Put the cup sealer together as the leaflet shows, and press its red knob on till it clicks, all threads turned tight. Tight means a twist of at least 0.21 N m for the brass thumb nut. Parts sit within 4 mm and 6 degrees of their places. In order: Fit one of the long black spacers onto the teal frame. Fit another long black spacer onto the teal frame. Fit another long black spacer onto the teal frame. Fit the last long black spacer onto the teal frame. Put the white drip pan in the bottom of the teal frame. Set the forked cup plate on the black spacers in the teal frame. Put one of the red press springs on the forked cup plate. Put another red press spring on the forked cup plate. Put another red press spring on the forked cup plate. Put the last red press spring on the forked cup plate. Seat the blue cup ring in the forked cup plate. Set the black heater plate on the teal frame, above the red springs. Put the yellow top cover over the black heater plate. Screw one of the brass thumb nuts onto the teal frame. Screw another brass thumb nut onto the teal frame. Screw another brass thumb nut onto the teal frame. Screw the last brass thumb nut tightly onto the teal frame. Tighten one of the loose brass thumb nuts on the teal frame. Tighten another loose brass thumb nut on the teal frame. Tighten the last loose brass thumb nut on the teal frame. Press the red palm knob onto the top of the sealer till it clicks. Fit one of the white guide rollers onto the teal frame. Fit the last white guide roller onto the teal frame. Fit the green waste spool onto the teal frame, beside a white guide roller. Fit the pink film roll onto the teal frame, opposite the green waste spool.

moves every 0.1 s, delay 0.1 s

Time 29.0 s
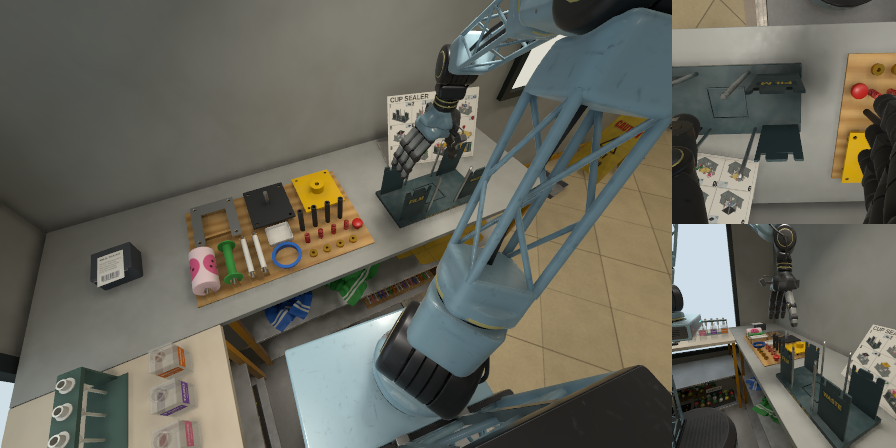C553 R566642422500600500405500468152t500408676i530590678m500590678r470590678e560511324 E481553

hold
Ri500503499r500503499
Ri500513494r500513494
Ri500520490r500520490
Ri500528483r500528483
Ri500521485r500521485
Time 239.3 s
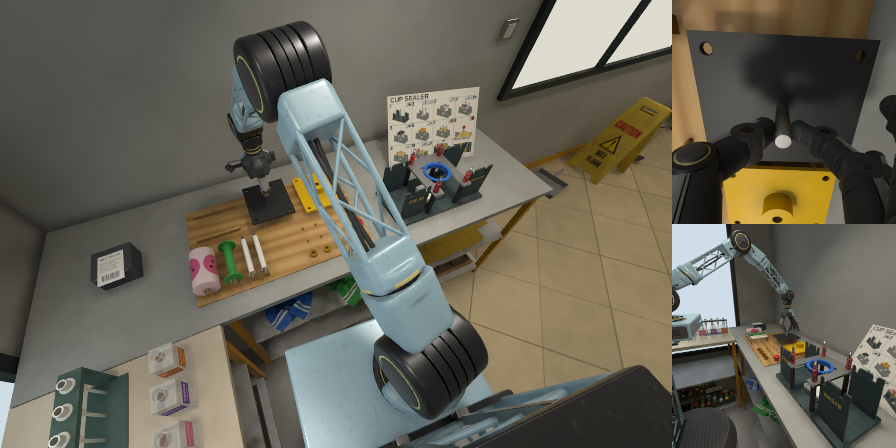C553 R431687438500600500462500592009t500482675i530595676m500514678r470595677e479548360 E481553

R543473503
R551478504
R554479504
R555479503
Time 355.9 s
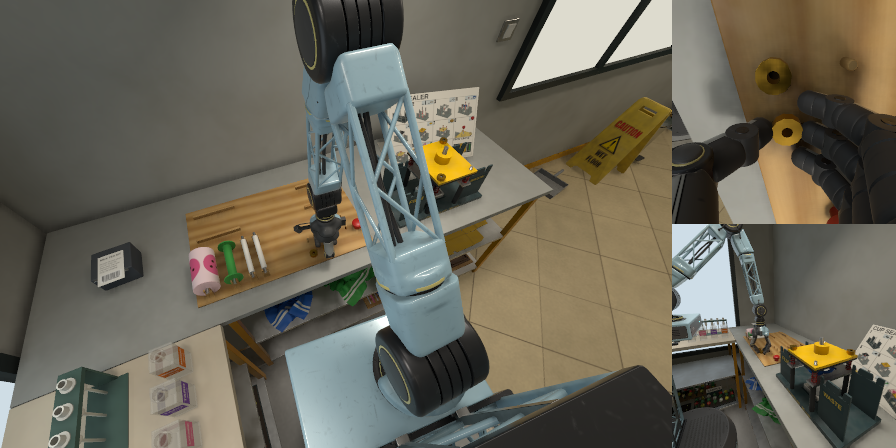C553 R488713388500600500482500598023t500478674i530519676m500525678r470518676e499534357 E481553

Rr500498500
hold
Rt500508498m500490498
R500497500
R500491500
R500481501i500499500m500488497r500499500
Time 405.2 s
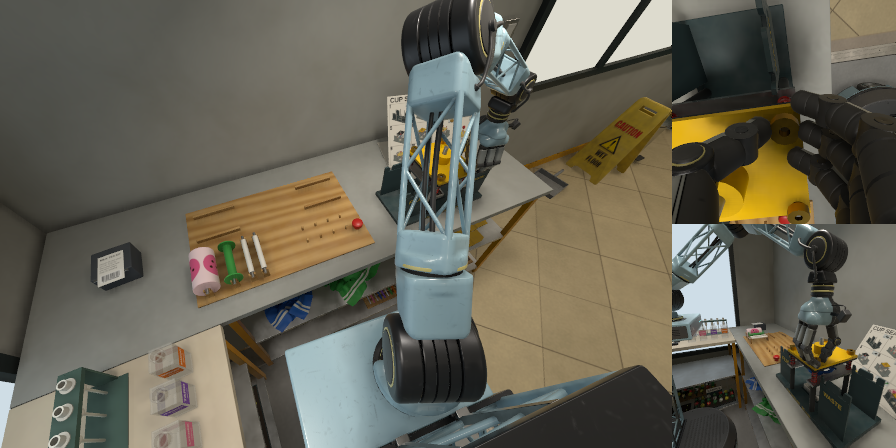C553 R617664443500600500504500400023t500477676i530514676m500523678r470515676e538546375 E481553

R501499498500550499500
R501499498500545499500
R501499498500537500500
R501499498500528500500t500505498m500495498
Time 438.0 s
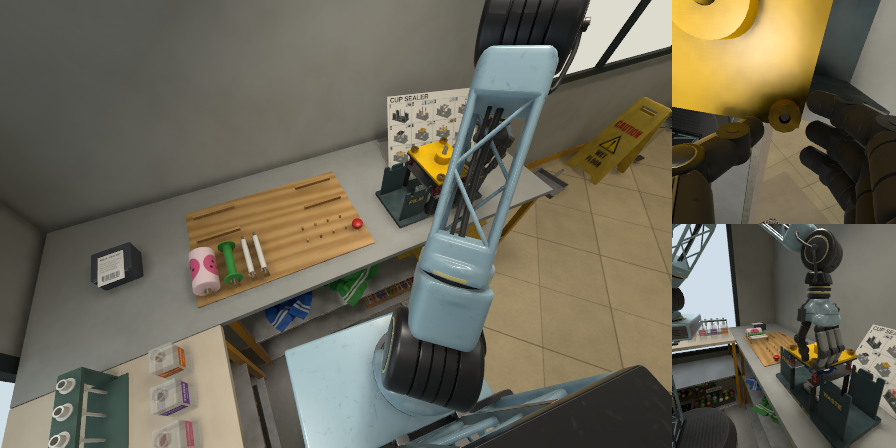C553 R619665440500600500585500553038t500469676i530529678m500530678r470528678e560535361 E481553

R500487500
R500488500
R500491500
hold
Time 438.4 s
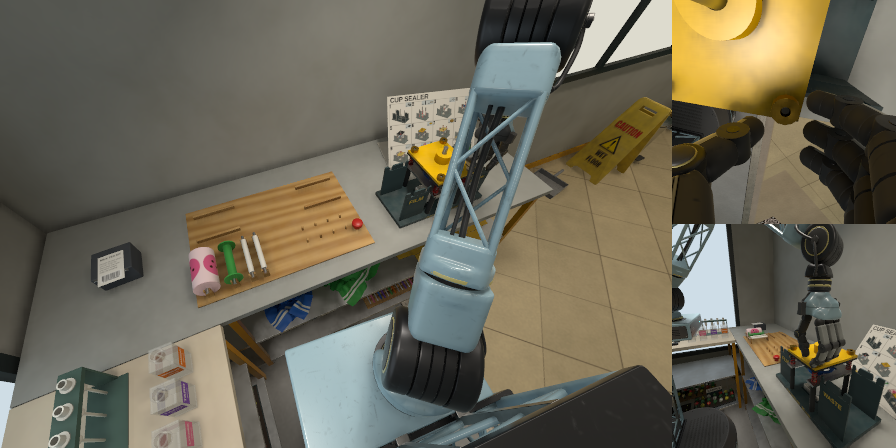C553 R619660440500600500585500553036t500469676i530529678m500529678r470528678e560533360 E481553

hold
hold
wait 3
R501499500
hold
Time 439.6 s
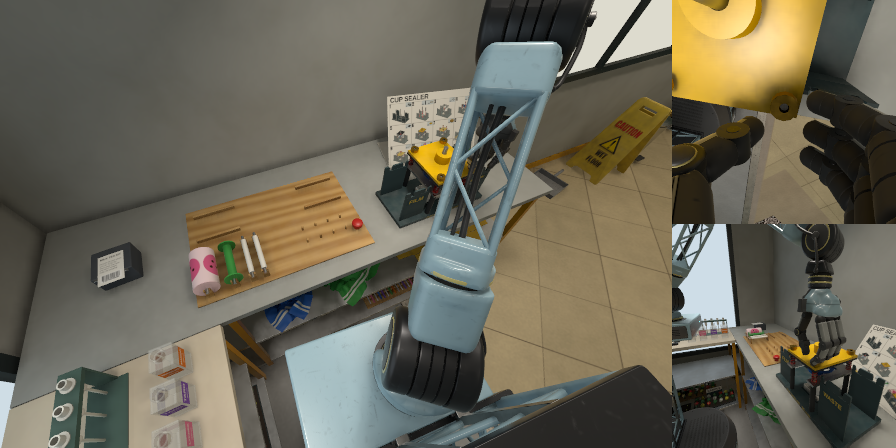C553 R619658440500600500585500553036t500469676i530529678m500529678r470528678e559532359 E481553

R498468503500492500500
R496471506500483500500
R495480510500474500500
R493491513500466500500
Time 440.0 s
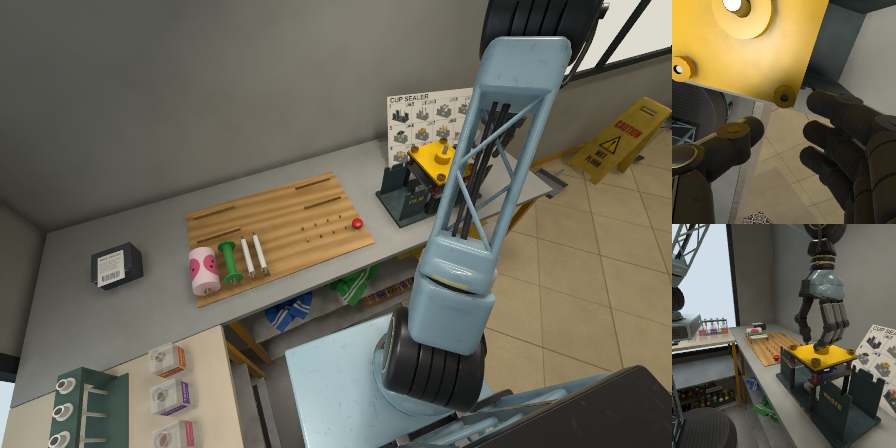C553 R618646442500600500575500566036t500469676i530529678m500529678r470528678e559529355 E481553

R493499515500461500500
R492502516500458501500
R492503516500458501500
R492502516500458500500
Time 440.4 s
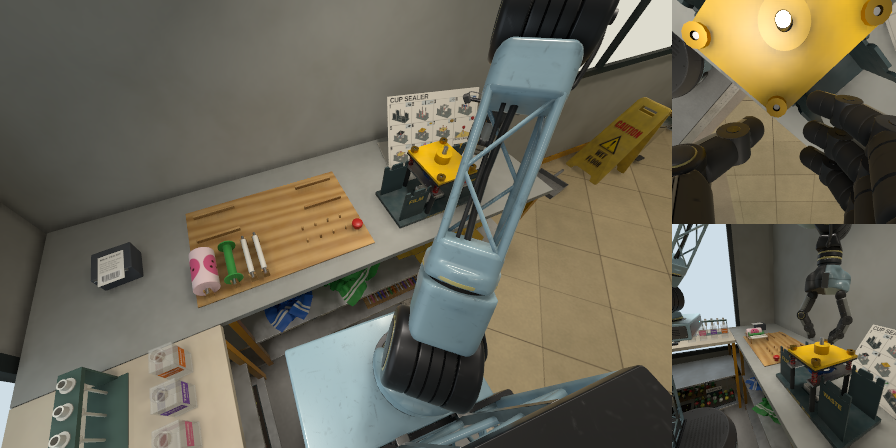C553 R615645448500600500528500596036t500469676i530529678m500529678r470528678e564531356 E481553

R492503515500458500500
R492502516500458500500
R492503516500458500500
R492502516500458501500
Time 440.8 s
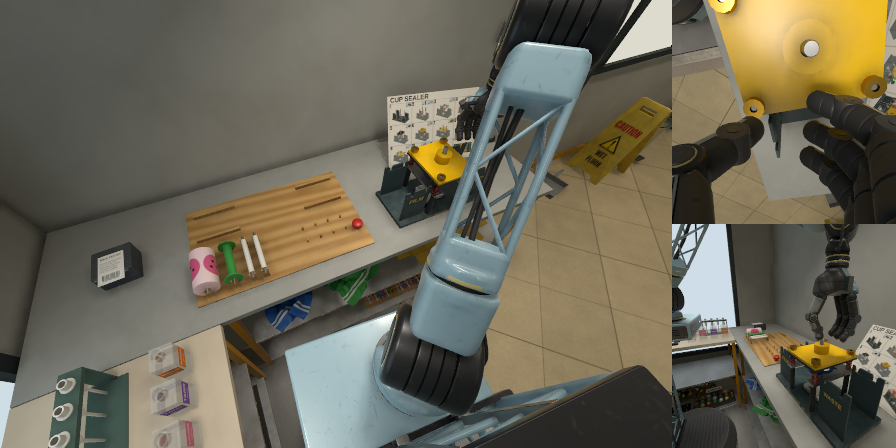C553 R612646455500600500469500595036t500469676i530529678m500529678r470528678e568534358 E481553

R491503515500458501500
R492502515500458500500
R492502516501458500500
R491502516500459501500
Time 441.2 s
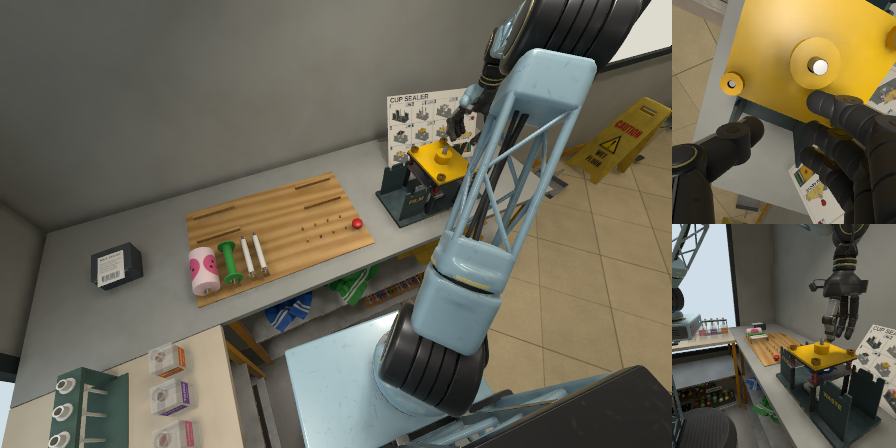C553 R608647461500600500420501560036t500469676i530529678m500529678r470528678e573538360 E481553

R492503516500459501500
R492502516500458500500
R492502515501458500500
R491502515500458500500
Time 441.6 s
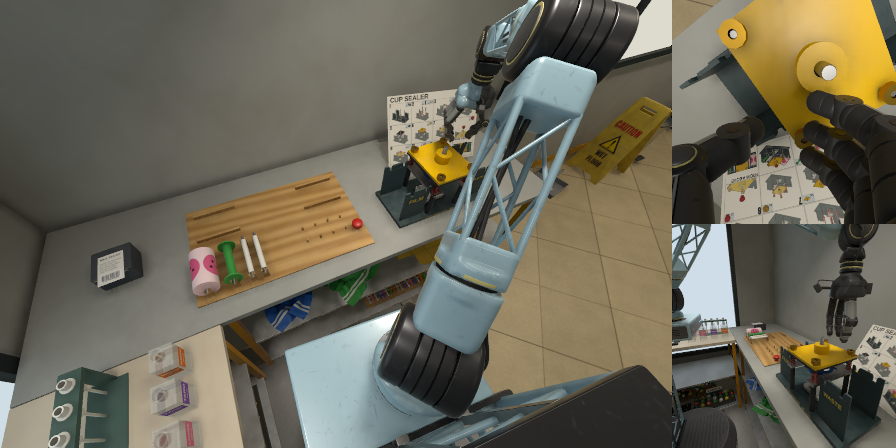C553 R605648468500600499400500504036t500469676i530529678m500529678r470528678e577543363 E481553

R492503515500458500500
R492503516500458501500
R492502516500458501500
R492502516501459500500
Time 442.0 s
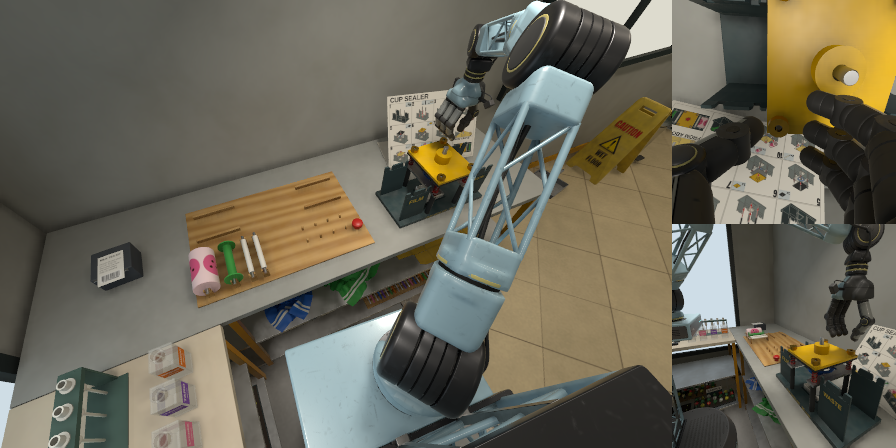C553 R602649474500600499415499447036t500469676i530529678m500529678r470528678e581549366 E481553

R492503515501461500500
R493504512500466500500
R495508510500472500500
R496515507500481500500
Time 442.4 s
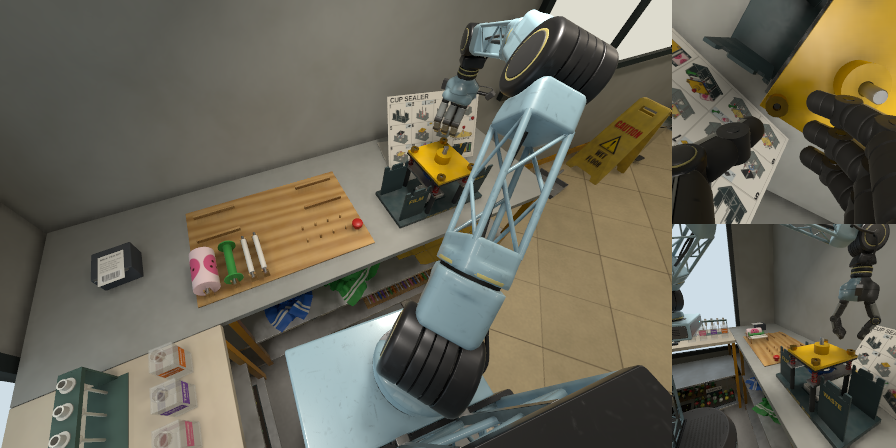C553 R599651480500600499453500411036t500469676i530529678m500529678r470528678e584555370 E481553

R497521503500490500500
R499519501501496500500
R500513500
R500506499
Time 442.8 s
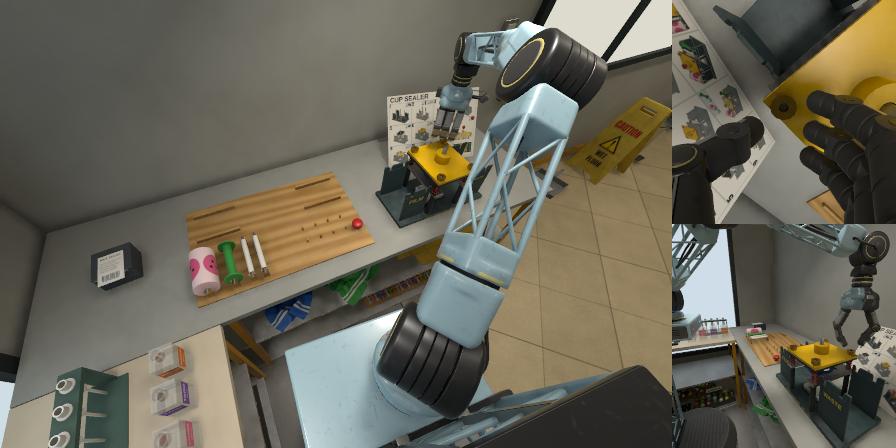C553 R598658481500600500466500406036t500469676i530529678m500529678r470528678e585558371 E481553

hold
hold
hold
R500506500
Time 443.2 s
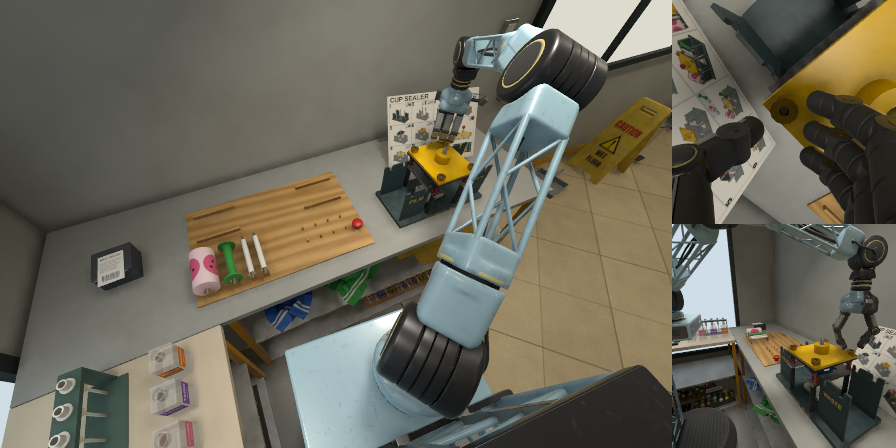C553 R598659481500600500466500406036t500469676i530529678m500529678r470528678e585558371 E481553

R500512500
R500515500
R500511500
R500506500
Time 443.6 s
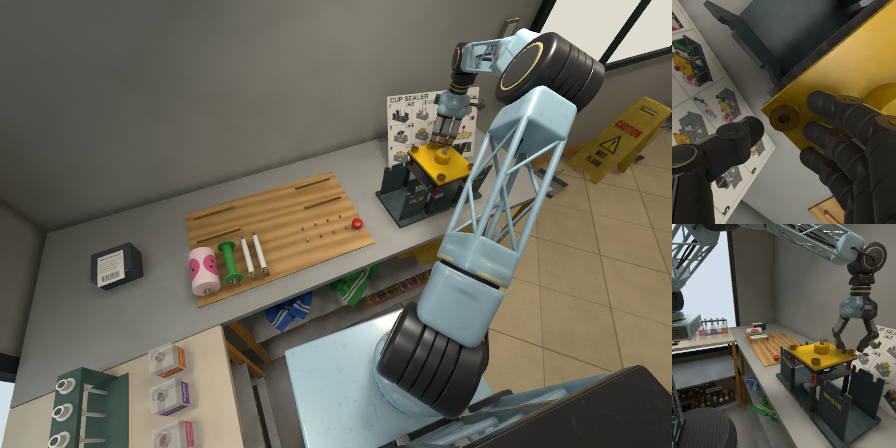C553 R598664481500600500466500406036t500469676i530529678m500529678r470528678e586560372 E481553

hold
hold
R499500500t500502500i500498500m500498500r500498500
Rt500506500i500495500m500495500r500495500
Ri500495500m500495500r500495500
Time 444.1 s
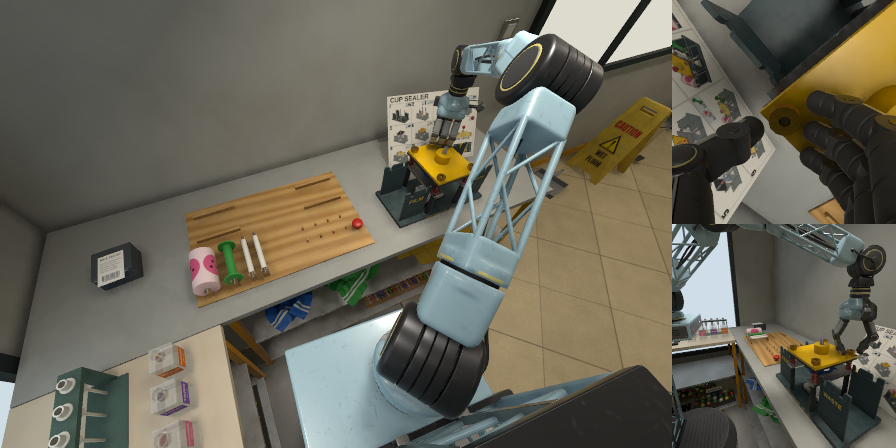C553 R598665482500600500466500406034t500470676i530528678m500528678r470527678e586560372 E481553

Rt500506500i500495500m500495500r500495500
Rt500506500i500495500m500495500r500495500
Rt500506500i500495500m500495500r500495500
Rt500506500i500495500m500494500r500495500
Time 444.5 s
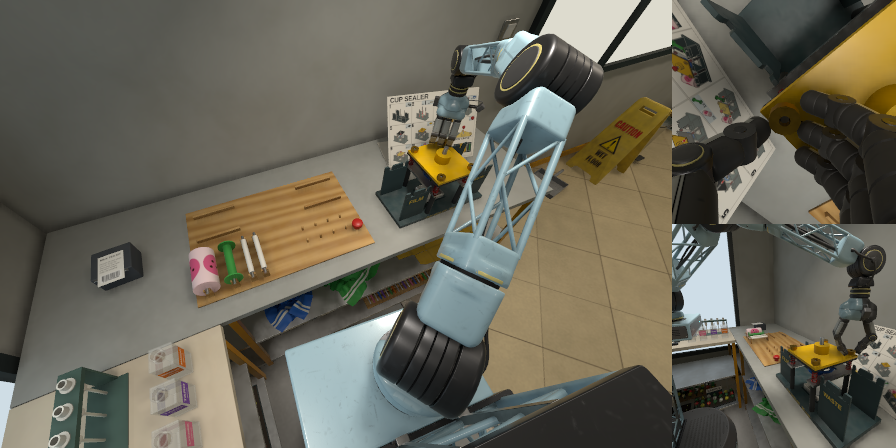C553 R598665482500600500466500406022t500477676i530521678m500522678r470521678e586560372 E481553

Rt500500499i500495500m500500499r500495500
Ri500495500m500500499r500495500
Ri500495500r500495500
Ri500495500r500495500
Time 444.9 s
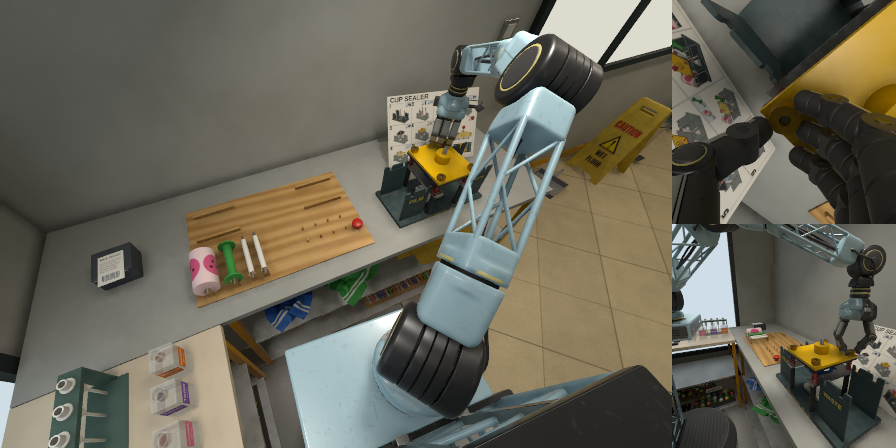C553 R598665482500600500466500406022t500477676i530516678m500522678r470515678e586560372 E481553

Ri500499500r500495500
Rr500495500
Ri500498499r500499500
Rt500511496i500492497m500494498r500495497
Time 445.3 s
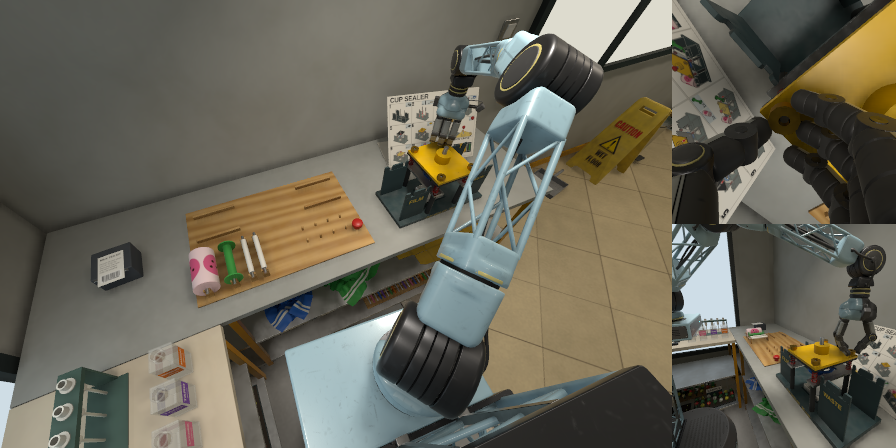C553 R598665482500600500466500406022t500476676i530515679m500522678r470510678e586560372 E481553

Rt500522491i500486495m500488496r500490495
Rt500529486i500482492m500484494r500486493
Rt500525488i500483493m500485495r500491496
Rt500519492i500485495m500488496r500498500
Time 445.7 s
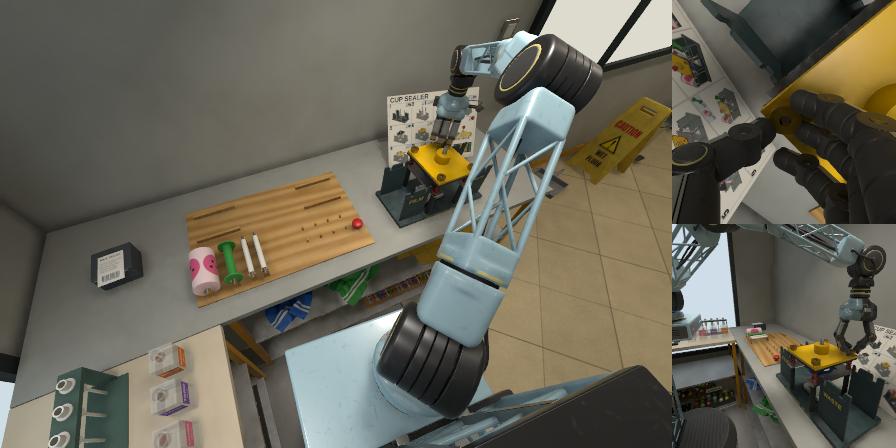C553 R598665482500600500466500406015t500481674i530514678m500520677r470497672e586560372 E481553

Rt500521490i500483493m500486495r500500501
Rt500524489i500482493m500485495r500499500
R501499499500502501500t500526487i500481492m500484494r500497498
R501499500500510501500
R502499501500520500500
R503499501500531499500
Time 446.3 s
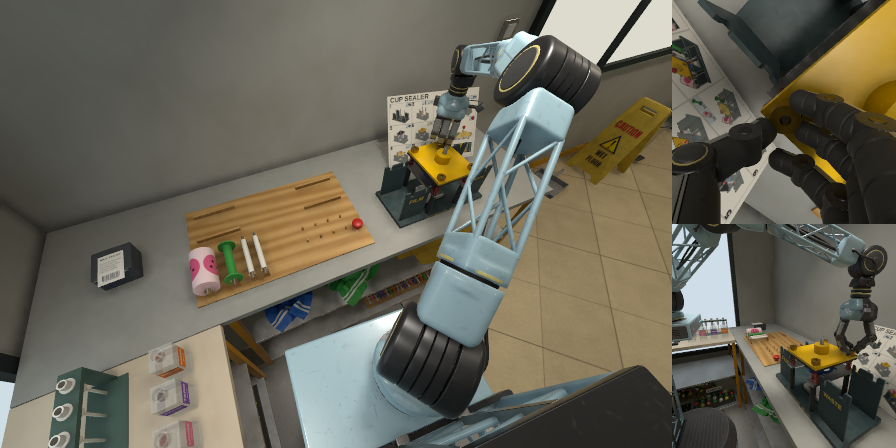C553 R598665482500600499458499409015t500481674i530513678m500519677r470496671e584561373 E481553

R503499501500538500500
R504499501501542500500
R504499501501543499500
R505499500500543499500
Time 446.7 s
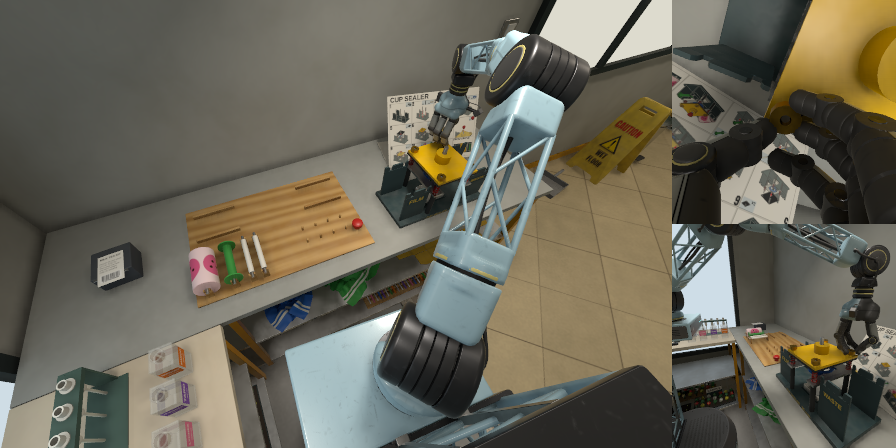C553 R599665483500600500418499443014t500481674i530513678m500519677r470495671e580560375 E481553

R505499500500542500500
R505499499500541500500
R504499498501538499500
R503499498501535499500
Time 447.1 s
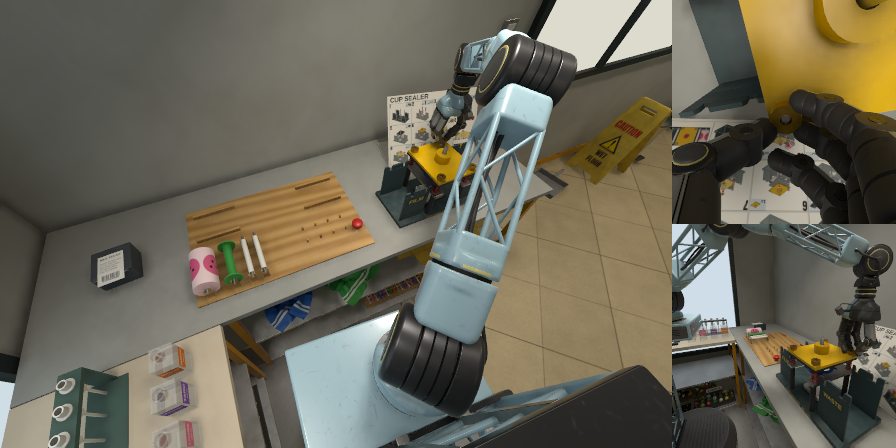C553 R601665484499600499400499497014t500482674i530513678m500519677r470495671e576560377 E481553

R503499497500532499500
R503499497500528499500
R502499497500523499500
R501499497501516499500
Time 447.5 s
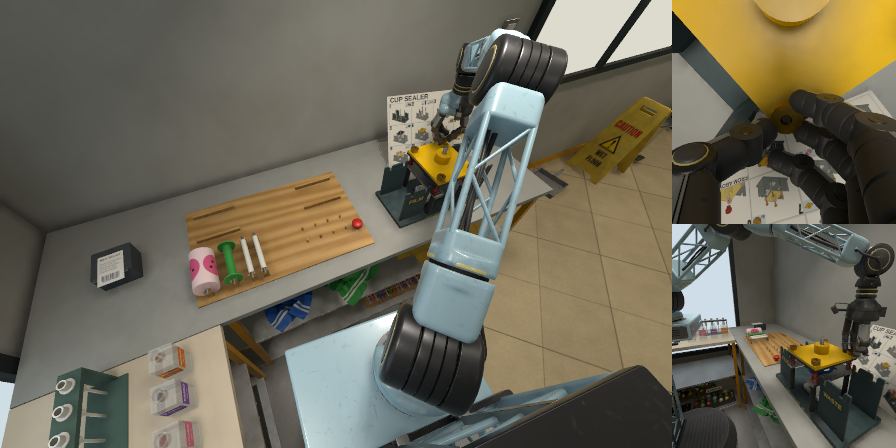C553 R602665483500600500407500536014t500482674i530513678m500519677r470495671e574560378 E481553

R500499498500510499500
R500499499500507499500
R499499499500506500500t500524488m500483493
R499499499501505500500
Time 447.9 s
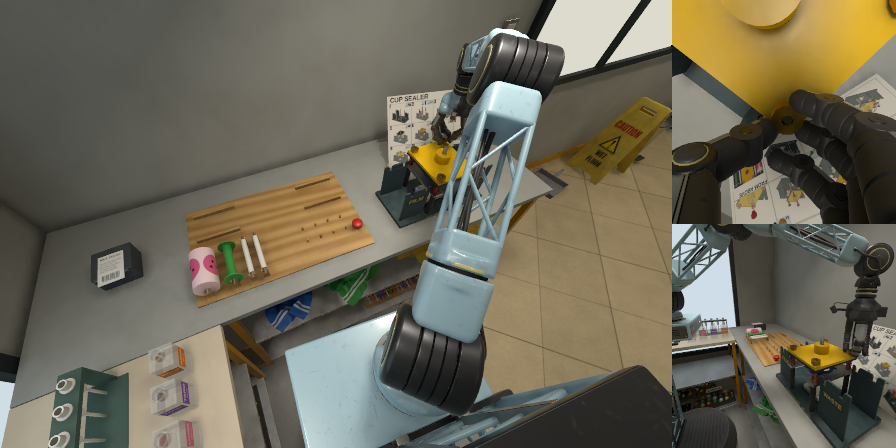C553 R603665483500600499412500548015t500482674i530513678m500520678r470495671e573560378 E481553

R499499500500505499500
R499499500500504499500
hold
hold
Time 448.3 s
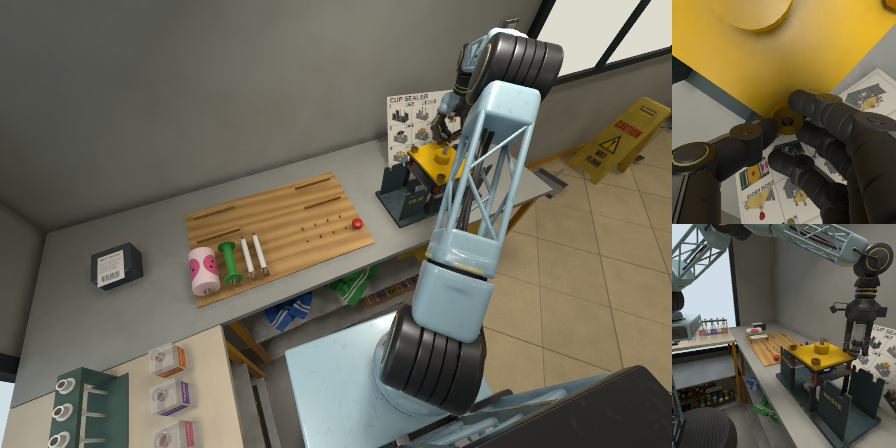C553 R603665483500600500415500552015t500482674i530512678m500521677r470495671e573559378 E481553

hold
R500499500500505500500
R500499500500510500500
R501499500500515500500
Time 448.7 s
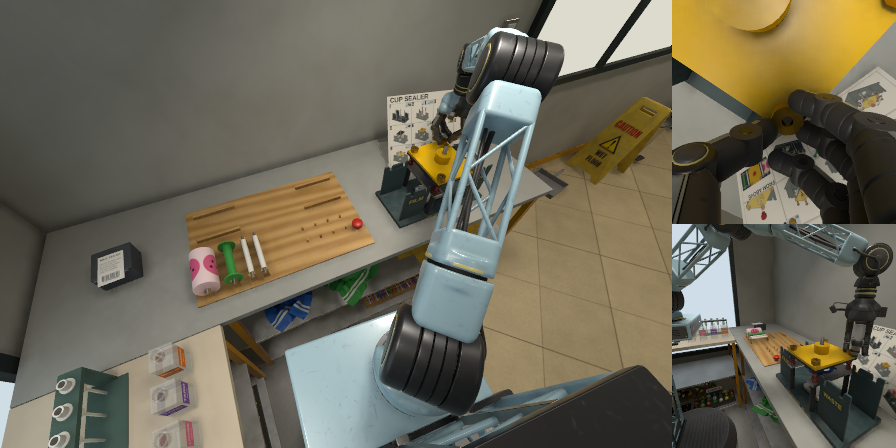C553 R603665483500600500417500556016t500482674i530512678m500521677r470495671e572559378 E481553

R501499500500518500500m500481493
R501499500500520500500
R501499500500520499500t500523489i500486493m500480493
R501499500500518499500
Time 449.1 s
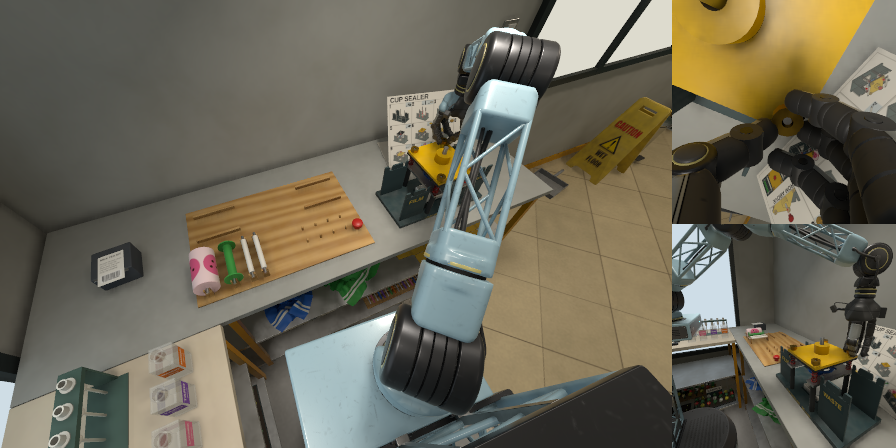C553 R603665482499600500433500574016t500482674i530509677m500522678r470495671e570558378 E481553

R501499501500515500500
R501499501500509500500
hold
R501499502i500488494m500478492
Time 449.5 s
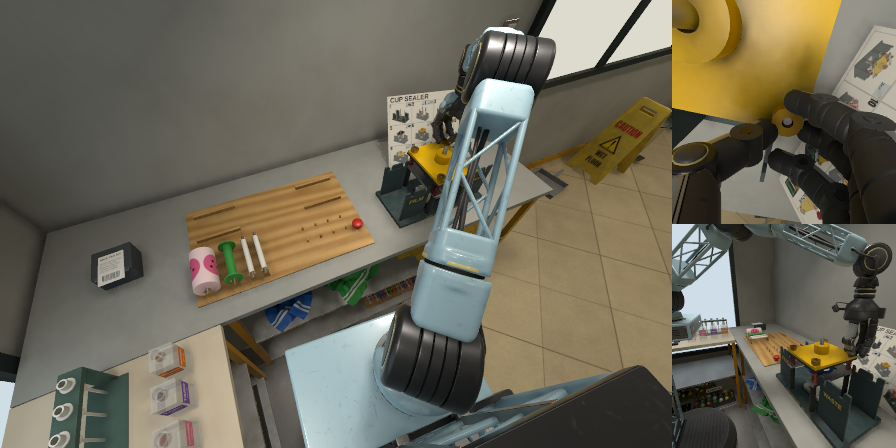C553 R603665482500600499445500584017t500482674i530509677m500522678r470495671e569558379 E481553

hold
R500500500500500500500
hold
hold
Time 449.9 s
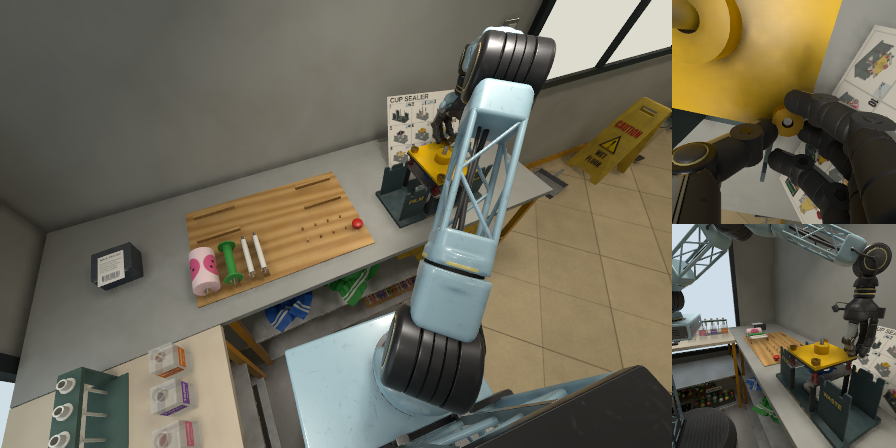C553 R603665482500600500444500583017t500482674i530509677m500522678r470495671e569558378 E481553

hold
Rt500520491i500490495m500481493
Rt500508497i500496498m500492498
Rt500499500i500501500m500500501
Rm500501500r500501500
Ri500501500r500502500
Rt500500499m500500499
Rt500499500i500503500m500501500r500503501
Rt500494500i500509500m500505499r500510502
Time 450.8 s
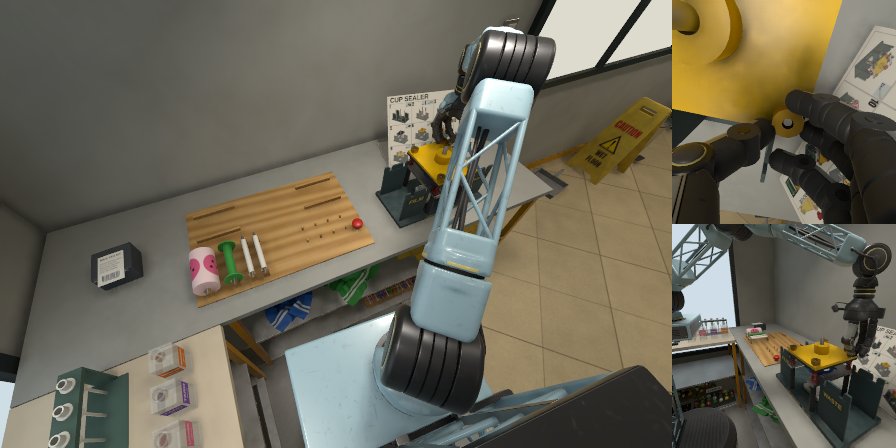C553 R603665482500600499445500583022t500479674i530510677m500525678r470497671e569558379 E481553

Rt500487501i500519500m500510500r500521505
Rt500485501i500524500r500526505
Rt500491501m500504500r500521504
Rt500498501i500505501m500499500r500513502
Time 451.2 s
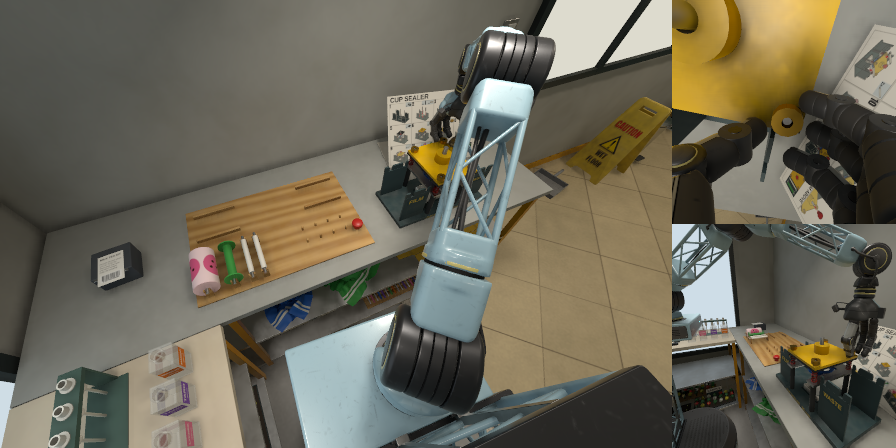C553 R603665482500600499445500584042t500468675i530529677m500533678r470519676e569558378 E481553

Rt500502501i500497501
Rm500497500r500503501
Rt500502500m500497500
Rt500502500
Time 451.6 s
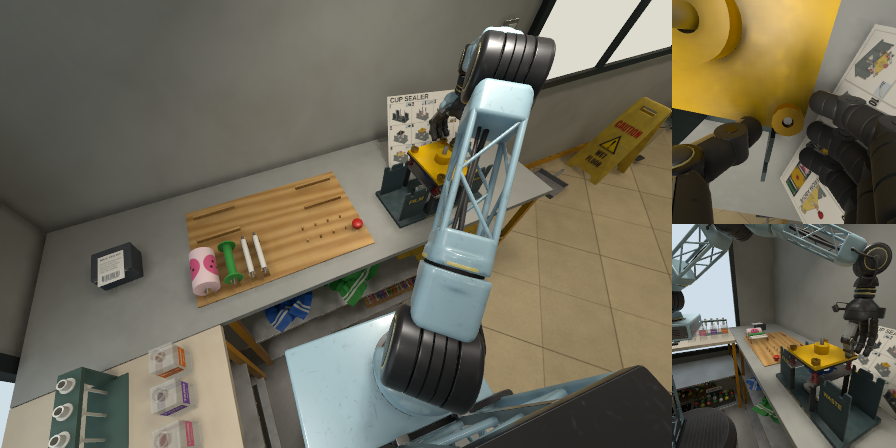C553 R603665482500600499445500584040t500468676i530530678m500531678r470528678e569558379 E481553

Rr500501500
Rt500502500m500499500
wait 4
R499501500501501500500
hold
R499501500500501500500
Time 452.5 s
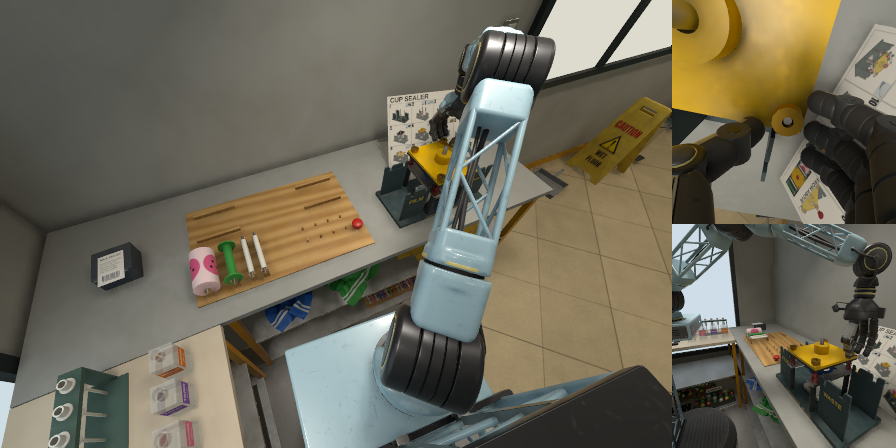C553 R603665482500600500446500584036t500469676i530529678m500529678r470529678e569558378 E481553

hold
Rt500499500
hold
R496500499
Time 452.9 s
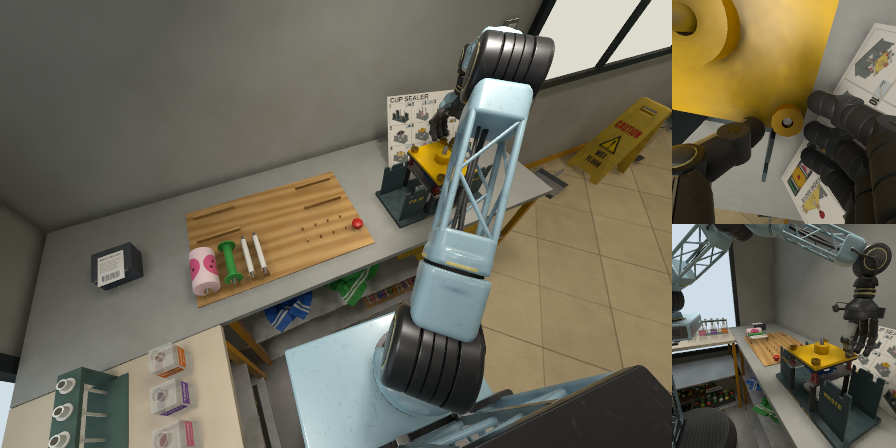C553 R603665482500600499446501584036t500469676i530529678m500529678r470529678e569558379 E481553

R491500496
R491499496
hold
hold
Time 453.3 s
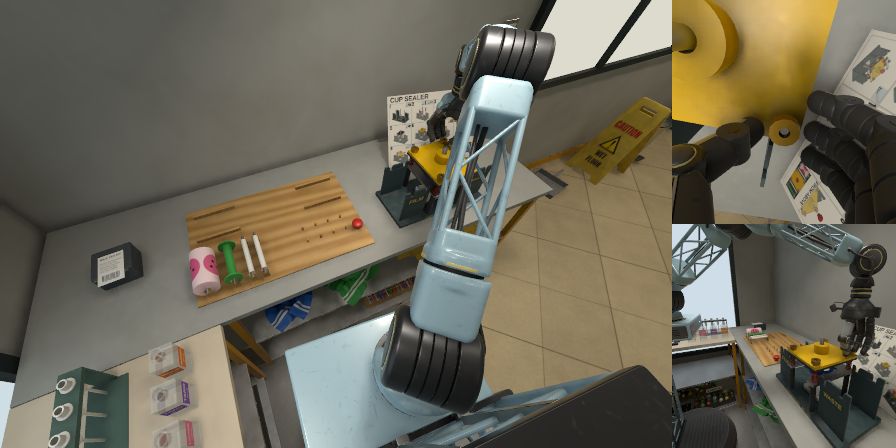C553 R601665481500600500446500584037t500469676i530529678m500529678r470529678e568556378 E481553

hold
R500500500500492500500
R500500500500482500500
R500500500500470500500
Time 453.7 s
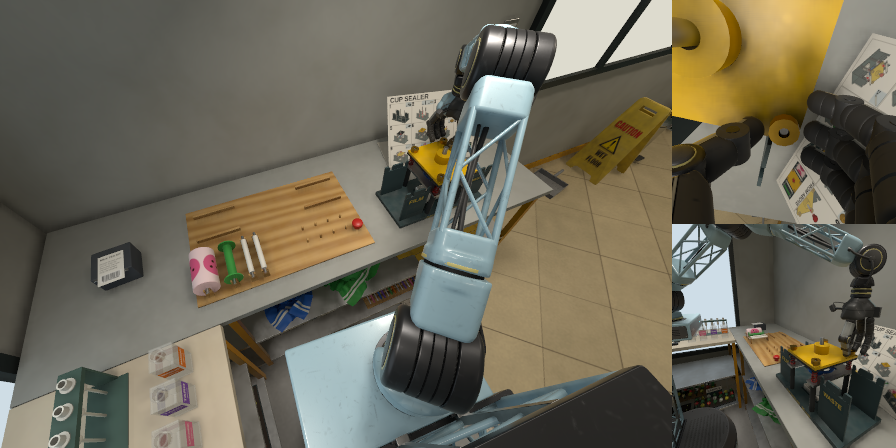C553 R601665481500600500437500577037t500469676i530530678m500529678r470529678e569556377 E481553

R500500499500461501500
R500500498500457501500i500495499
R501500497500458500500i500489498
R502500495499464500500i500480496
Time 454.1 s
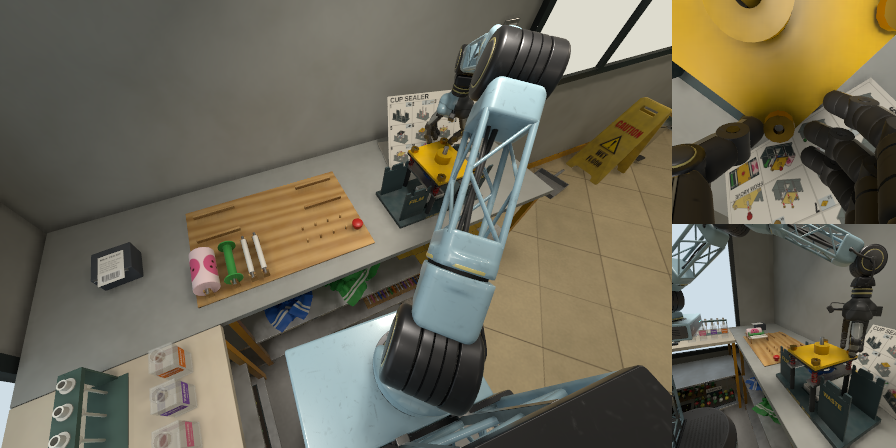C553 R600665482500600502406499534037t500468676i530549681m500529678r470529678e573556375 E481553

R502500493498471500500i500472495
R503501494497476500500t500501500i500466493
R505502495497479499500t500502500i500498497m500499500r500498500
R507503494497484498500t500505500i500505497m500495500r500495500
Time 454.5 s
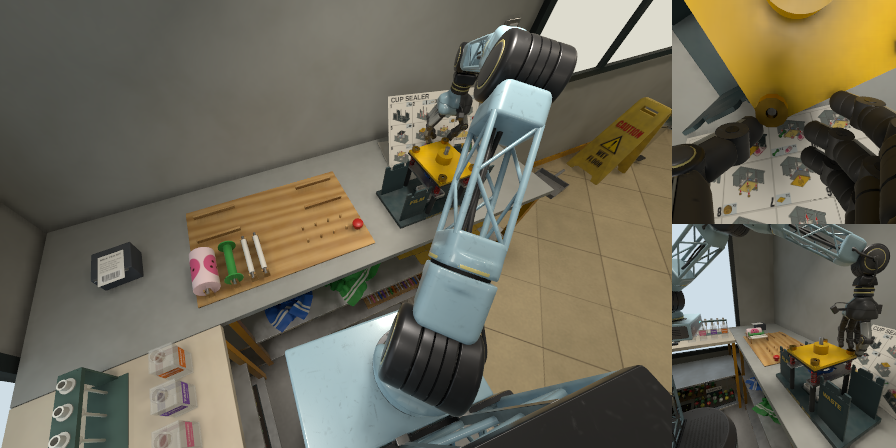C553 R599664485499600503400499507037t500469676i530552681m500529678r470529678e576559376 E481553

Rt500505500i500505497r500495500
Rt500505500i500503499m500495500r500495500
R500499489t500505500i500501500m500495500r500495500
R500499489t500505500m500495500r500495500
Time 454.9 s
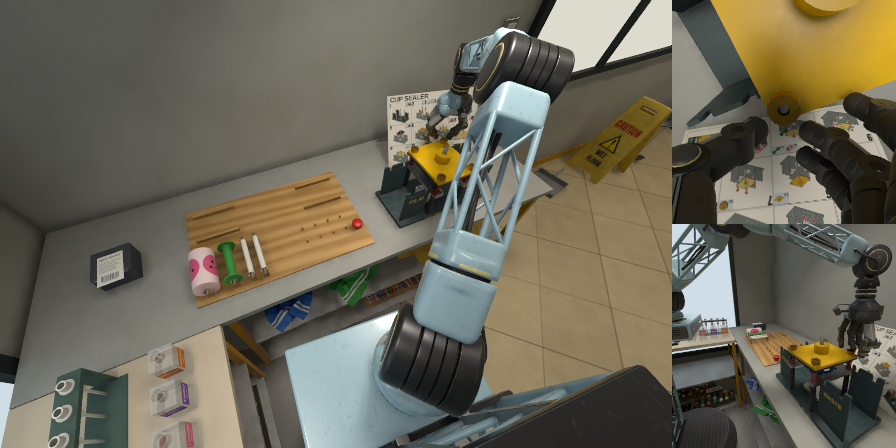C553 R600665486501600503400500504025t500474676i530562678m500523678r470523678e576559376 E481553

Rt500505500m500495500r500495500
Rt500505500i500501499m500495500r500495500
Rt500505500m500495500r500495500
Rt500505500m500495500r500495500
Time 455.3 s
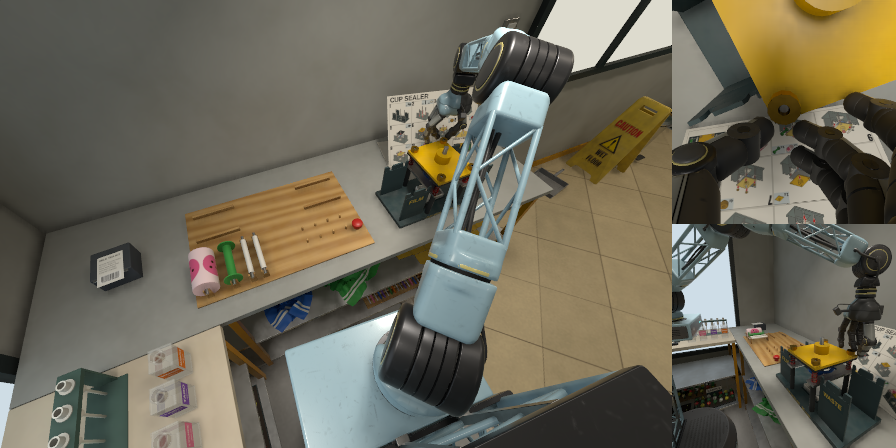C553 R600665486501600503400501504014t500480676i530562678m500517678r470517678e576559376 E481553

Rt500505500i500501500m500495500r500495500
Rt500505500m500495500r500495500
Rt500505500m500495500r500495500
Rt500505500m500495500r500495500
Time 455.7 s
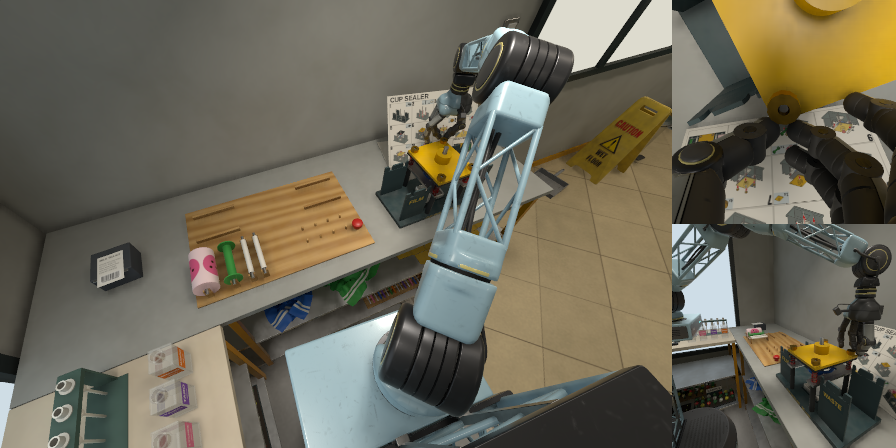C553 R600665486501600503400501504003t500485676i530562679m500511678r470511678e576559376 E481553

Rt500505500m500495500r500495500
Rt500503499i500499500m500499500r500499500
Rt500511494i500494500m500495497r500495497
Rt500514492i500491500m500493496r500494496
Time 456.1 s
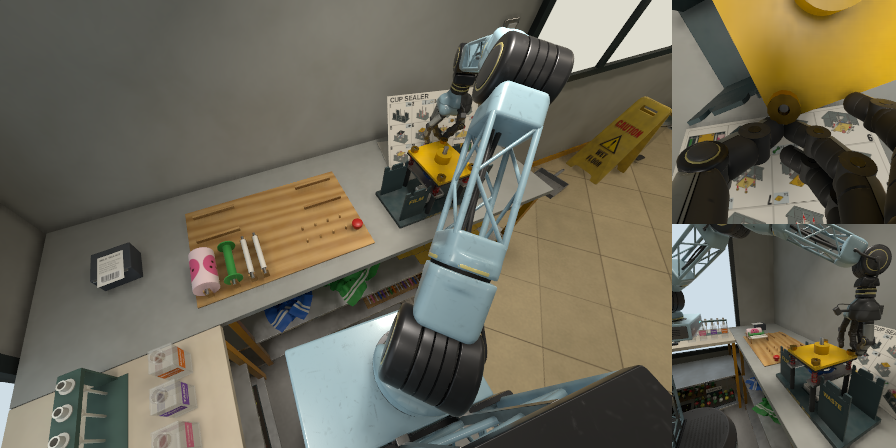C553 R600665486501600503400501504000t500489676i530562679m500509678r470507678e576559376 E481553

Rt500522488i500486500m500488495r500490495
Rt500526485i500482500m500485493r500489495
Rt500522487i500484500m500487494r500493497
Rt500516490i500487500m500490495r500501500
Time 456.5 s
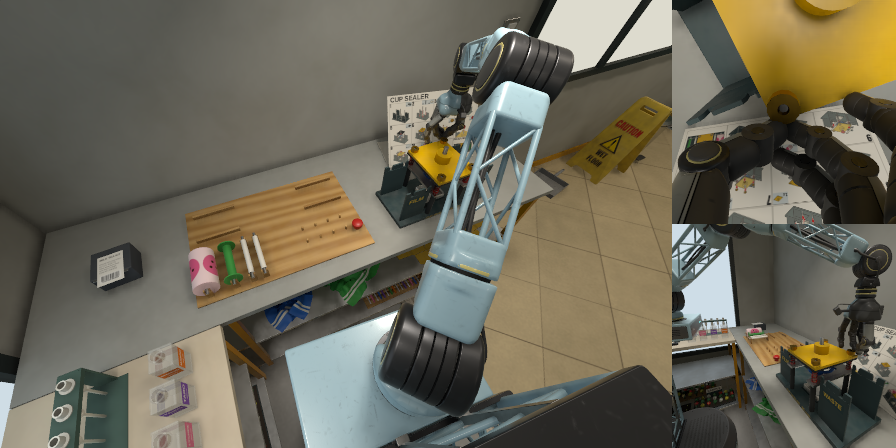C553 R600665486500600503400500503000t500492674i530562679m500510678r470495672e576560376 E481553

Rt500510494i500490500m500493497r500506503
Rt500518488i500484499m500488494r500501500
Rt500521485i500482499m500487493r500496498
Rt500521486m500487494
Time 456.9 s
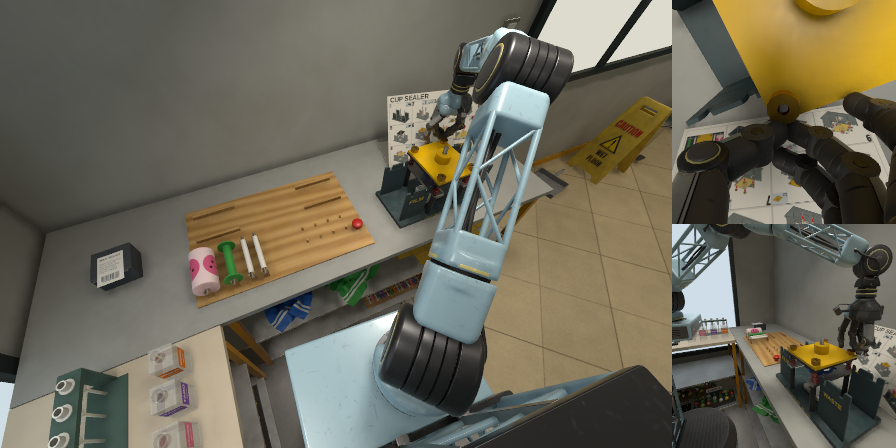C553 R600665486500600503400500503000t500493673i530562679m500510677r470497673e576560376 E481553

Rt500519487
Rm500488495
Rt500514490i500485499m500491496r500502501
Rt500508494i500489500m500494498r500505503
Rt500503497i500493500m500498499r500508504
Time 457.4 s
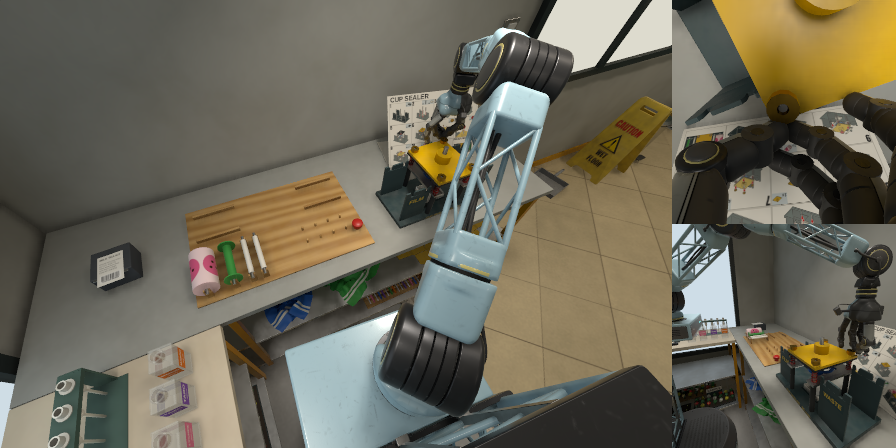C553 R600665486500600503400500503000t500492672i530561678m500510676r470496672e576560376 E481553

Rt500512492i500487500m500493497r500501501
Rt500518487i500483499m500490495r500495497
hold
Rt500516489
